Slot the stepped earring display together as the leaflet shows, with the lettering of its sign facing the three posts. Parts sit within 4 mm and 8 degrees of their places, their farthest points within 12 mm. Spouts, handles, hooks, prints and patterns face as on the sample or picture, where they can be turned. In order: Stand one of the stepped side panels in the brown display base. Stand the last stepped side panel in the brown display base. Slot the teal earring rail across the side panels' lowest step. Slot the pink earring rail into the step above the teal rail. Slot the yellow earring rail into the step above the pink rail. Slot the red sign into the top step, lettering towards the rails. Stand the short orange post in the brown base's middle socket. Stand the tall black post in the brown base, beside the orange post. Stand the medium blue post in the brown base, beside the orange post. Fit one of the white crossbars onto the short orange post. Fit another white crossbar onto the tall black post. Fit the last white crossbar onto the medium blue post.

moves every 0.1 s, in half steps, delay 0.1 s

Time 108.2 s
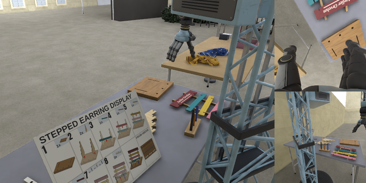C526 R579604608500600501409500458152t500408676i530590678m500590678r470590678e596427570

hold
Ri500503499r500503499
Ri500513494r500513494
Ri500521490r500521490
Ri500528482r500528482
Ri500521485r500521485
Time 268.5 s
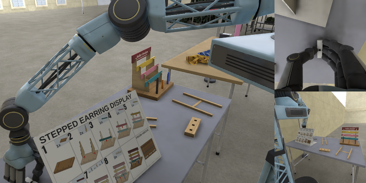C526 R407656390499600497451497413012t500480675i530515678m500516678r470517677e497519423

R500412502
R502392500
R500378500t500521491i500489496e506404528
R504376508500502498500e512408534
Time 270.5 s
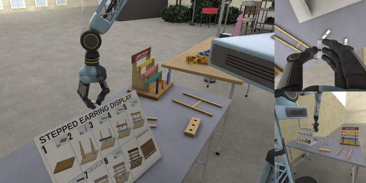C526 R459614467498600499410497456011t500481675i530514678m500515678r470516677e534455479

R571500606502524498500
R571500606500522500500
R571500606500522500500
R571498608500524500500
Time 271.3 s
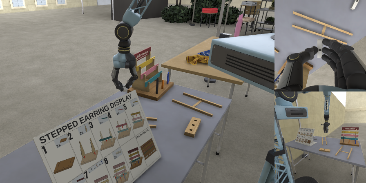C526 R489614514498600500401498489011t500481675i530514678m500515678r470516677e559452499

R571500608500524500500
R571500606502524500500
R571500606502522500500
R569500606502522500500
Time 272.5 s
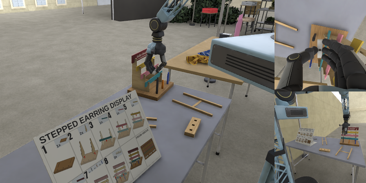C526 R535618583498600502409497541011t500481675i530514678m500515678r470516677e595471521

R544546566502514502500
R526552538502508500500
R508542514
R500524502
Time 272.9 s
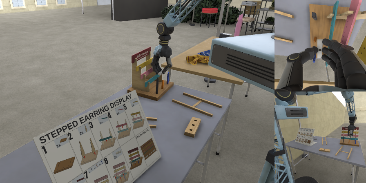C526 R544628595497600502413497549011t500481675i530514678m500515678r470516677e597483524

R500510498
R500504500
hold
hold
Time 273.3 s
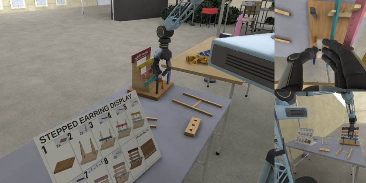C526 R544630596497600503413496549011t500481675i530514678m500515678r470516677e597484525

R500498498
hold
hold
hold
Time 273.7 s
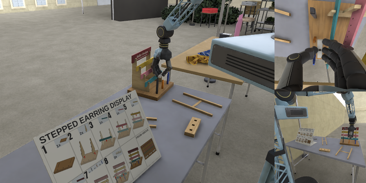C526 R544630595497600503413496549011t500481675i530514678m500515678r470516677e597484525

R500500498
R502502494500502500500
R504502490
R504502490498502500500
R504502490
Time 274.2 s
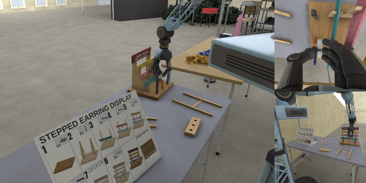C526 R544630594497600502413497550011t500481675i530514678m500515678r470516677e597483524

R504504490
R504504490500502500500
R504502490
R504502490
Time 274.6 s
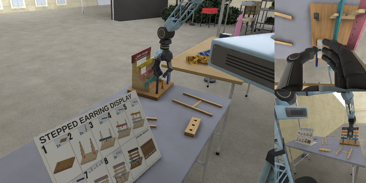C526 R545631592497600502414497551011t500481675i530514678m500515678r470516677e597482524

R506504488500502502500
R506506488
R506506492
R504506494498500500500
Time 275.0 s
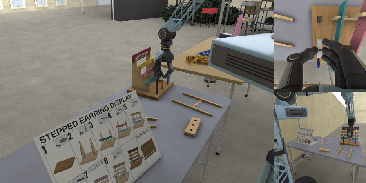C526 R546632589496600502415496552011t500481675i530514678m500515678r470516677e598481524

R502508498
R502510500
R502512500
R502512500
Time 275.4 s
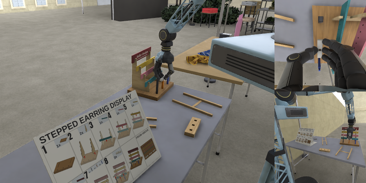C526 R547634589496600501415496552011t500481675i530514678m500515678r470516677e598483525

R500512500
R500514500
R500516500
R502518498
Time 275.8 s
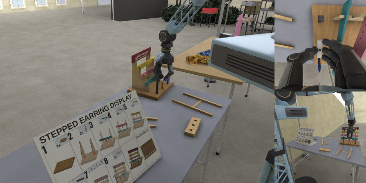C526 R547636589496600502415496552011t500481675i530514678m500515678r470516677e598484525

R502520498
R500520498
R500520498
R500520498
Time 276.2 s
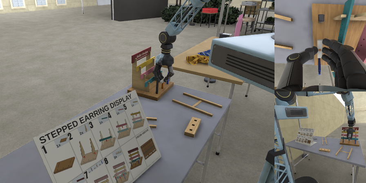C526 R547638589496600502415496552011t500481675i530514678m500515677r470516677e598486525

R502522496
R500502502
R500500500
hold
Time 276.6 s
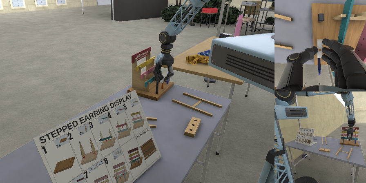C526 R547638590496600501415496552011t500481675i530514678m500515677r470516677e598486525

hold
R500504498
hold
Rt500519492i500489496m500489496r500490497
R500504496t500509497i500495499m500495499r500496499
Rt500499500i500500501m500500501r500500501
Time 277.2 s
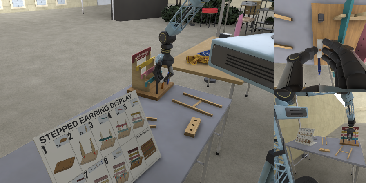C526 R547637589496600502415496552012t500481675i530515678m500516678r470517677e598485525

Ri500501500m500501500r500501500
Rt500499500
R502502500i500501499m500501499r500501499
R502498500t500499500i500502500m500502500r500502500
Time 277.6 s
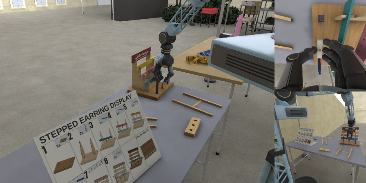C526 R547638589496600501415496552015t500479675i530516678m500517678r470518678e598485525

R500496500t500495500i500506500m500506500r500506500
Rt500493500i500508500m500507500
Ri500506500m500505500
Rt500498500
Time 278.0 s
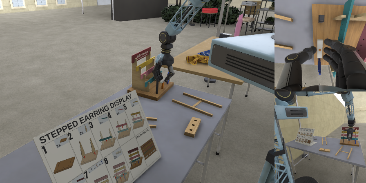C526 R547637589496600501415496552027t500473675i530523678m500523678r470523678e598485525

Rt500499500i500502500m500502500r500502500
R500484500
R500460498
R488438482
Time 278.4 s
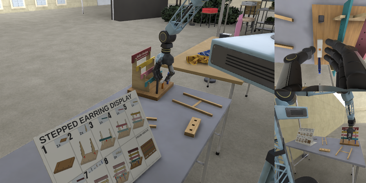C526 R547633589496600502415496552029t500473675i530525678m500525678r470525678e598481524

R470430456500496500500
R450434432500492498500
R437448416500492498500
R431466406500492498500
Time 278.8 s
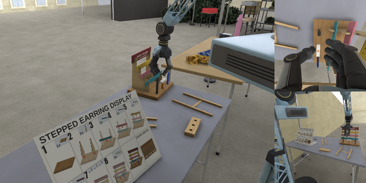C526 R537620576497600502412496548029t500473675i530525678m500525678r470525678e592465519

R429484402498490500500
R427500401498490500500e446474472
R429510402498490500500e440484472
R429518400498490500500e432492470
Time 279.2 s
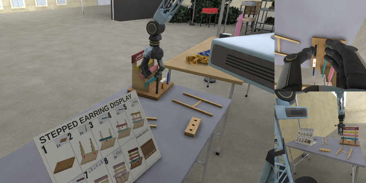C526 R522619555497600502409496542029t500473675i530525678m500525678r470525678e579458512

R429522400500490500500e428498469
R427524403500492500500e426502467
R429524402500492500500e424504463
R429526402500490500500
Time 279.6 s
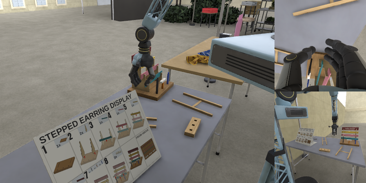C526 R506624533497600501407496536029t500473675i530525678m500525678r470525678e563457504

R429524402500490500500
R429524402500490500500
R429524402500490500500
R431526402500490500500
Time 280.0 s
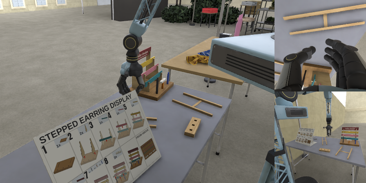C526 R491630512497600501404496528029t500473675i530525678m500525678r470525678e546460493

R429526402500490500500
R429524402500490500500
R429524402500490500500
R431526402500490500500
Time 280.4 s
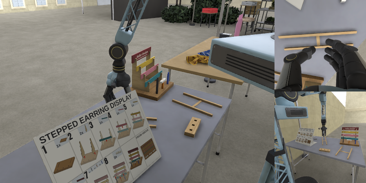C526 R475635491497600501402497521029t500473675i530525678m500525678r470525678e530464480

R431526402500492500500e442530442
R429524402500492500500
R431524402500490500500
R431524408500490502500
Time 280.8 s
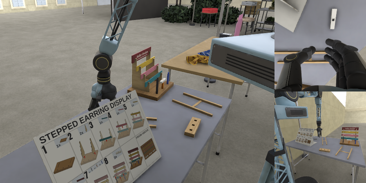C526 R460641469497600501401497514029t500473675i530525678m500525678r470525678e518471467

R437524414500492502500
R454524434500494502500
R472526456500496500500
R486520480
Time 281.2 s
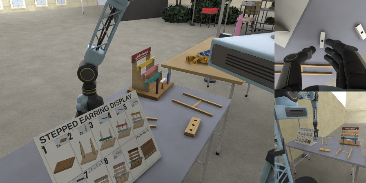C526 R449646455497600501401497510029t500473675i530525678m500525678r470525678e510478457

R496508494
hold
hold
R500500500
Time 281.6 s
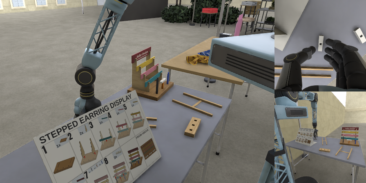C526 R449648454497600501401497510029t500473675i530525678m500525678r470525678e510479456

hold
hold
R498512496500502502500
R494524494500506502500
R494532494
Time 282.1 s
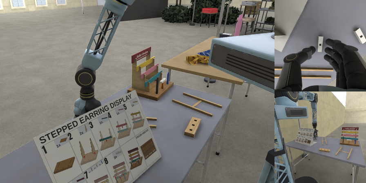C526 R448650453496600500401496512029t500473675i530525678m500525678r470525678e509482455

R496532498500504500500t500501500i500498500m500498500r500499500
R500530500t500504500i500494500m500495500r500496500
R502522500
R502512500t500504500i500494499m500495500r500496500
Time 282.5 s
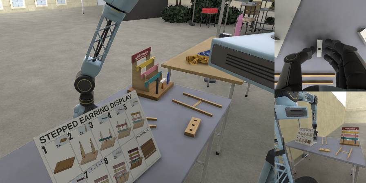C526 R448657453497600500401497513024t500475675i530521678m500522678r470523678e507487455

R500502500t500504500i500494499m500495500r500496500
Rt500504500i500495500m500495500r500496500
Rt500504500i500496500m500495500r500496500
Rt500504500i500496500m500495500r500496500
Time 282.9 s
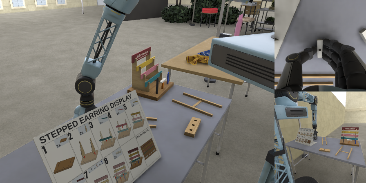C526 R448657453497600501401496513015t500478676i530515678m500516678r470518678e507488455

Rt500499500i500495500m500499500r500496500
Rt500502500i500499500m500499500r500499500
Rt500507498i500497499m500496499r500498499
R500498500t500513495i500496497m500493497r500496498
R502478502t500520492i500491496m500490496r500491497
R506456510t500522490i500489495m500488495r500489496
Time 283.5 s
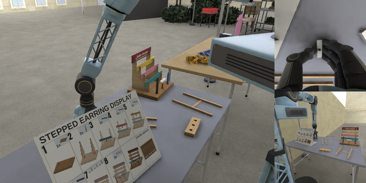C526 R448656453497600500401497513013t500479676i530514678m500515678r470517678e508486455

R526450538500502500500m500488495r500489496
R550460570500506500500i500488496r500489496
R563468592500508500500m500487495
R567468596498510500500e555464576
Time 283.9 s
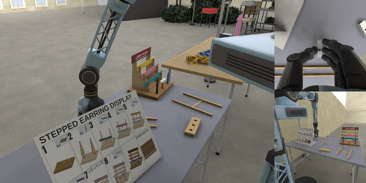C526 R455647463496600501401496516011t500480675i530514678m500515678r470516678e514476463

R569468598498510500500e559468578
R571470600500508500500e558468570
R567470598500508498500
R569472596500508498500
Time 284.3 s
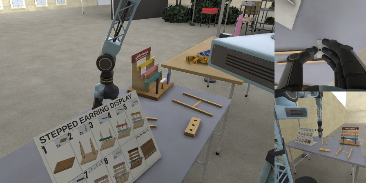C526 R470640484496600501403496522011t500480675i530514678m500515678r470516678e527468478

R567470600500510500500
R569470598500510500500
R569470598500508500500
R569470598500508498500
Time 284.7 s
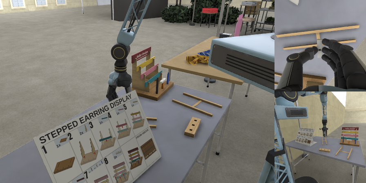C526 R484634505496600501404496529011t500480675i530514678m500515678r470516678e541463491

R569470598500510498500
R567470598500510500500
R567470598500508500500
R567470598500508500500e582492547
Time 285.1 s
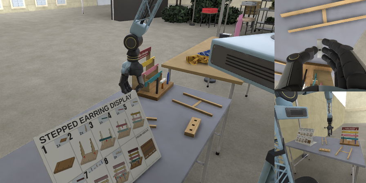C526 R499627527496600502407496535011t500480675i530513678m500515678r470516678e557459502

R569470598500508500500
R569472598500510500500
R567472600500510500500
R567474598500508500500
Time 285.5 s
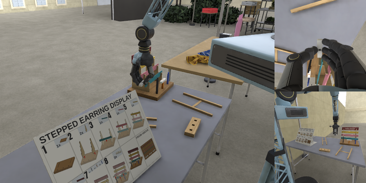C526 R514621548497600502409496542011t500480675i530513678m500515678r470516678e574459510

R569480598500508500500
R567484594500508500500
R555490578500508500500
R540496560502506500500
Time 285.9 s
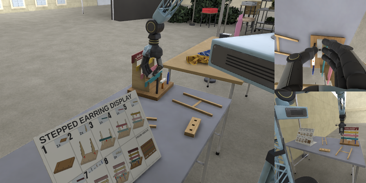C526 R528617569497600502412496547011t500480675i530513678m500515678r470516678e587462516

R522504534
R510510514
hold
hold
